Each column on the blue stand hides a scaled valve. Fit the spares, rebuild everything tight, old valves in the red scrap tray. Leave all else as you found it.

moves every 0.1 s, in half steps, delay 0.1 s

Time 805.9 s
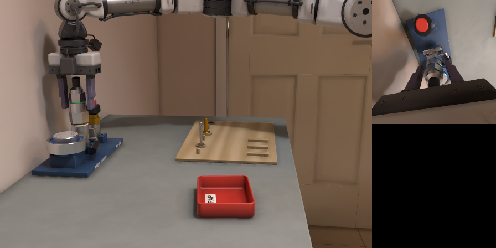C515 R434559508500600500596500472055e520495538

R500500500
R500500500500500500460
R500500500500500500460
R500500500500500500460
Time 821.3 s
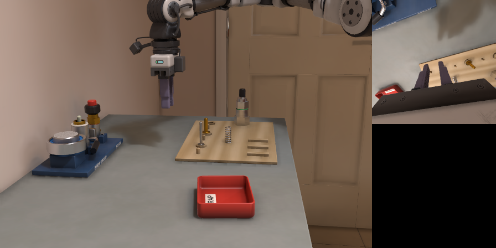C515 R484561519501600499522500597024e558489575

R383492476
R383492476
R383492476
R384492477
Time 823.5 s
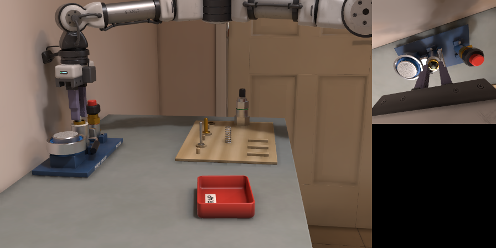C515 R434565509500600500522500597024e519499538

R500502500
hold
R500500500500500500476
hold
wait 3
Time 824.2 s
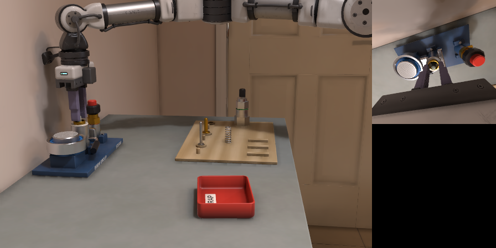C515 R434566509500600500522500597017e519499538

hold
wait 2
R500488500
R500468500
R500448500
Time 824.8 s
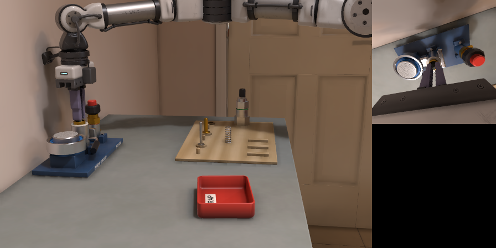C515 R434566509500600500522500597009e519499538

R500436500
R512442490
R532460471
R557486452
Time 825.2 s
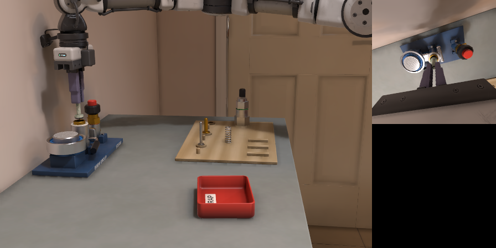C515 R434555509500600500523500597009e520493538

R573502436
R585512426
R588514423
R588516423
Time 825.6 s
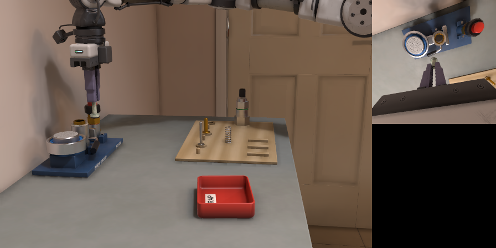C515 R448553497500600500523500597008e524490545

R587514422
R587516422
R587514422
R587516422
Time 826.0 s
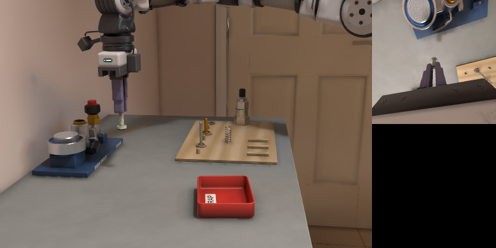C515 R465556481500600500523500597009e527489548

R587516422
R586516424
R586514424
R586514424
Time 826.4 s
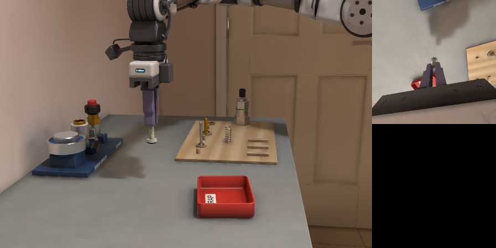C515 R482559466500600500523500597009e525488545

R588516425
R585520426
R581524428
R566530441
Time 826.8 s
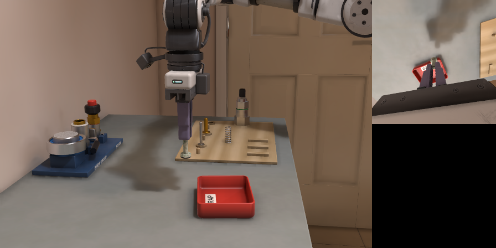C515 R498561453500600500522500597009e521487538

R543532461
R521526479
R508514493
hold
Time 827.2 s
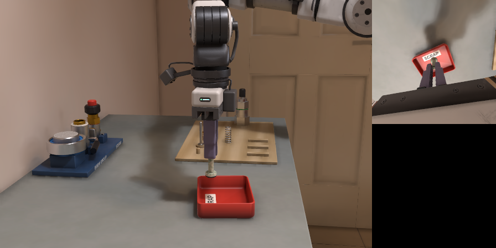C515 R510568442500600500522500597009e517490531

hold
hold
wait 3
R500510504
R501524507
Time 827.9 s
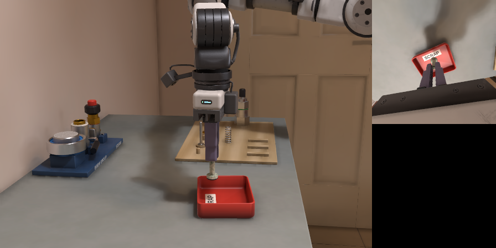C515 R510568442500600500522500597009e517490531

R503536508
R501542503
R500540500
R500534500
